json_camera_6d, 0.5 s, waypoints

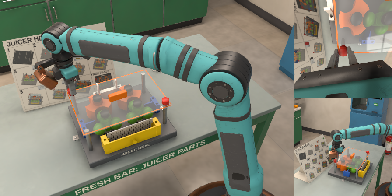R -288 -32 1100, 1 73 68, 59 54 -59, 26. Base. Camera 884, -1 -73 -68
{"arm": {"position": [-0.288, -0.032, 1.100], "rotation": [0.806, -0.411, 0.426, 0.592, 0.545, -0.594], "gripper": 0.026}, "base": [0.000, 0.000, 0.000]}

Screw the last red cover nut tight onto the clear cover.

{"arm": {"position": [-0.286, -0.031, 1.100], "rotation": [0.856, 0.348, -0.383, -0.518, 0.588, -0.622], "gripper": 0.011}, "base": [0.000, 0.000, 0.000]}
